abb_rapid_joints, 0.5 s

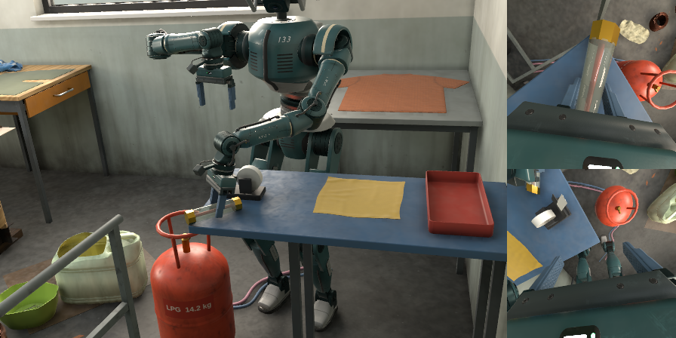R joints 100 20 -83 99 -79 99 -100, 415 -31 267, 0 0 -100, 0 -100 0, 110. L joints 63 9 -59 45 54 -73 -3, 646 104 19, 22 -14 -96, -52 -85 0, 39. Torso joints 438. Base. Camera 1753 1010 769, -76 -52 -40, -54 84 -7
T_ROB_R: MoveAbsJ [99.6,20.4,-82.8,98.7,-79.4,98.9,-100.3], vmax, fine, tool0;
T_ROB_R: g_MoveTo 110.0;
T_ROB_L: MoveAbsJ [62.9,9.5,-58.8,45.1,54.1,-72.7,-2.9], vmax, fine, tool0;
T_ROB_L: g_MoveTo 39.0;
Set_torso [438.0];
Set_base [0.0,0.0,0.0];

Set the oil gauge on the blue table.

T_ROB_R: MoveAbsJ [99.6,20.4,-82.8,98.7,-79.4,99.0,-100.4], vmax, fine, tool0;
T_ROB_L: MoveAbsJ [66.5,12.1,-59.3,51.4,56.4,-78.5,0.3], vmax, fine, tool0;
T_ROB_L: g_MoveTo 29.0;
Set_base [-0.3,0.1,0.0];
